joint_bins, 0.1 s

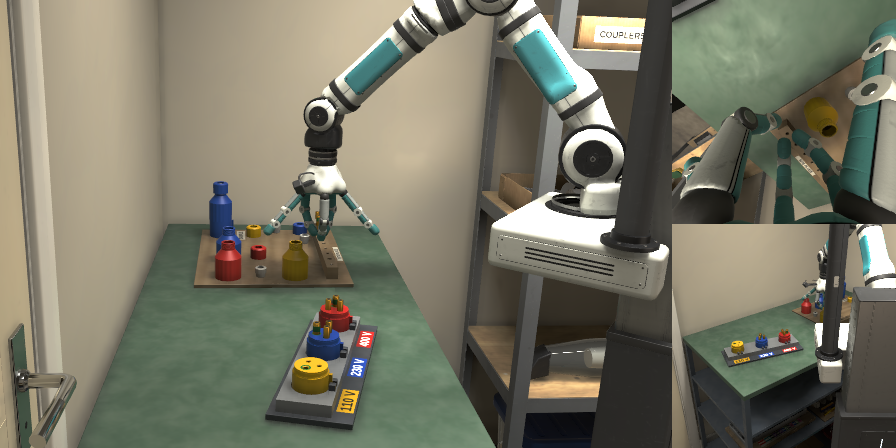R joints -15 30 105 -1 45 64, 568 138 135, 0 -1 -100, 67 -75 1, 21, tips 0 -19 146, 113 -37 129, 11 15 146, -11 15 146, -112 -36 130. Torso joints 728. Base. Camera -265 1391 581, 51 -81 -27, -84 -55 4

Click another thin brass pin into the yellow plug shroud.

138 134 119 129 131 118 34 128 128 128 128 128 128 128 128 128 128 128 128 128 128 128 128 128 128 128
